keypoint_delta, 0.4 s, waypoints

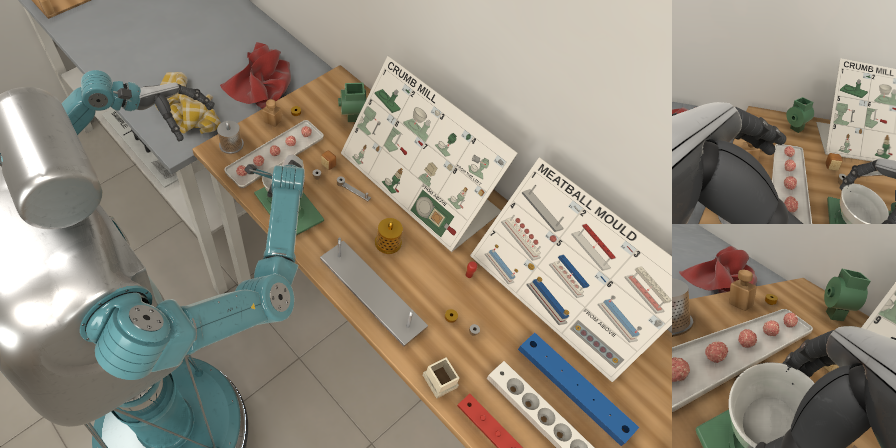R -132 1222 962, -37 91 18, 45 1 89, 74, tips 15 5 124, 24 94 125, 6 93 125. L -329 1066 1024, 69 62 -37, -49 2 -87, 96, tips 15 12 123, 24 -105 124, 6 -106 125. Base. Camera 2150, 1 83 56, 100 -1 0

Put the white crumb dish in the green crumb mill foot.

R500507499507500514494500487t502532496i499484500m500485498 L500500500t500500500i500500500
